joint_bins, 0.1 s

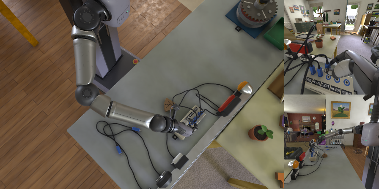R joints 73 58 93 78 -71 -21 33, 641 -196 956, 18 73 -66, 97 -24 -1, 2, tips 13 29 104, 13 51 105, 6 38 53, -8 36 47. Torso joints 811. Base. Camera 525 -453 1937, -14 23 -96, 82 57 1

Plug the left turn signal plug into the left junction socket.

128 128 128 128 128 128 128 0 128 128 128 128 128 128 128 128 128 128 128 128 128 128 128 128
